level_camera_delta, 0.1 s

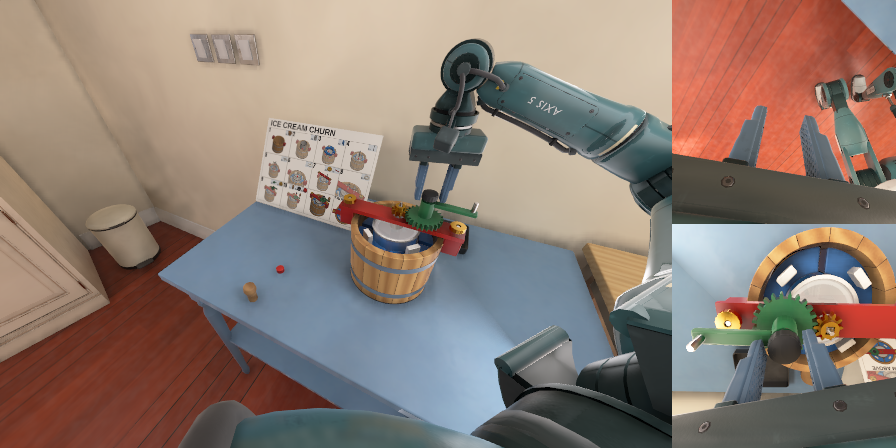R 185 247 399, 0 100 0, -98 0 21, 36. L -444 231 114, 0 100 0, 100 0 -5, 34. Base. Head -23 39. Camera 504, 0 63 78, 100 0 0

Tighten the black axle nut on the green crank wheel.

R500500500500440500500 L500500500 B500500500 E500500
